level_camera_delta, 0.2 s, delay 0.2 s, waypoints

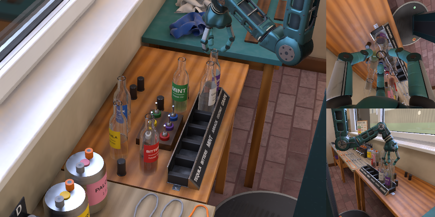R 203 939 1596, 0 100 0, 27 0 -96, 44, tips 0 -30 152, 27 15 152, -26 15 152. Base. Camera 1174, 2 60 80, 100 -3 0

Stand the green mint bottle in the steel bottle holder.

R466463483500521500501t500500500i500500500m500500500 B500500500
